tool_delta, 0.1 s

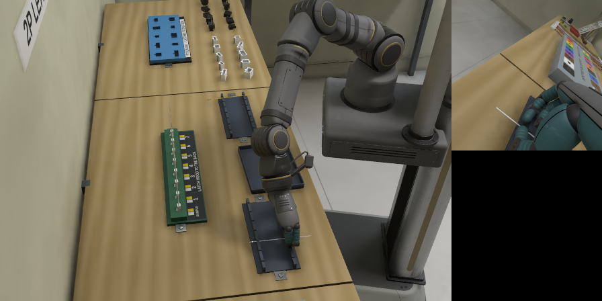R 139 832 730, 14 99 1, 9 0 -100, 2, tips 15 29 90, 16 50 92, 5 36 62. Base. Camera 1647, 0 63 78, 100 0 0

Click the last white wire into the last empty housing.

R500500503500500499498t500503500i500496500m500500500 B500500500
